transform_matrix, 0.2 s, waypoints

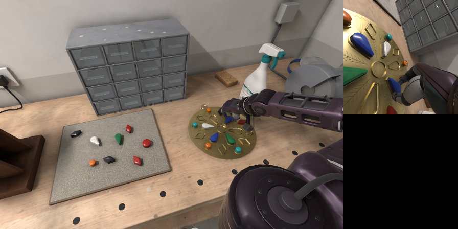R 290 -548 900, 3 -33 -94, 99 11 0, 11, tips 12 23 104, 13 54 105, 5 38 53, -8 35 48, -18 35 43. Base. Head -43 46. Camera 108 -58 1406, 51 -47 -72, -68 -73 0
matrix: -0.101 0.994 0.035 0.290 0.936 0.107 -0.334 -0.548 -0.336 -0.001 -0.942 0.900; gripper: 0.011; thumb: 0.012 0.023 0.104; index: 0.013 0.054 0.105; middle: 0.005 0.038 0.053; ring: -0.008 0.035 0.048; little: -0.018 0.035 0.043
base: 0.000 0.000 0.000
head: -0.751 0.805

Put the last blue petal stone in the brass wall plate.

matrix: -0.102 0.994 0.034 0.291 0.937 0.107 -0.334 -0.548 -0.336 -0.002 -0.942 0.902; gripper: 0.013; thumb: 0.012 0.020 0.104; index: 0.013 0.057 0.105; ring: -0.009 0.036 0.048
head: -0.749 0.805
